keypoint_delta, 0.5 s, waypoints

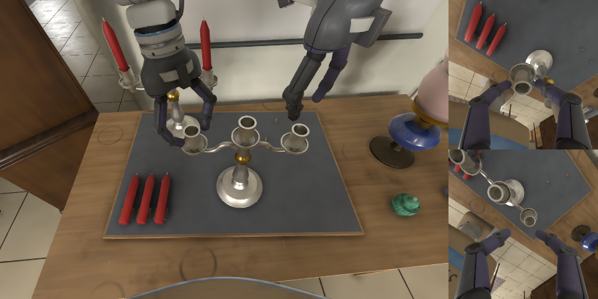R 126 215 245, 1 100 0, 75 0 66, 42, tips 0 -30 146, 0 29 147. L -60 294 255, 15 98 -15, 75 -1 66, 40, tips 0 28 146, 0 -28 146. Base. Head -1 54. Camera 529, 0 81 59, 100 0 0

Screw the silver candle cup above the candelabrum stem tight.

R459513505511500496488500505t500500500i500500500 L496501501509497504507498492t500501500i500500500
